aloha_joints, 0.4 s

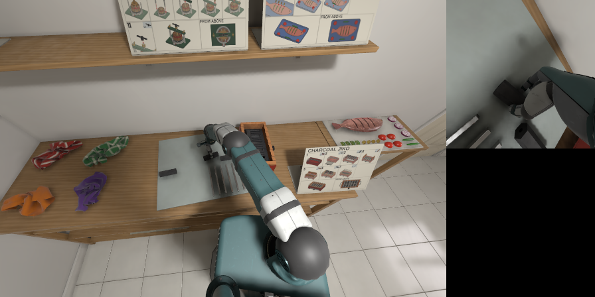R joints -31 84 50 38 1, 585 334 36, -42 -24 -87, 75 44 -48, 17, tips 15 25 124, 16 69 125, 6 43 71. Torso joints 852. Base. Head 7 55. Camera 12 182 953, 57 7 -82, 12 -99 0
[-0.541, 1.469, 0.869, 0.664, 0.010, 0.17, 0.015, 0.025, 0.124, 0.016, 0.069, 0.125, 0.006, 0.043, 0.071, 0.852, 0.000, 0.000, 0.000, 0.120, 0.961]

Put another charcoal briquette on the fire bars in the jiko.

[-0.509, 1.391, 0.909, 0.715, -0.213, 0.02, 0.016, 0.039, 0.121, 0.018, 0.055, 0.122, 0.006, 0.044, 0.066, 0.852, 0.000, 0.000, 0.000, 0.120, 0.961]
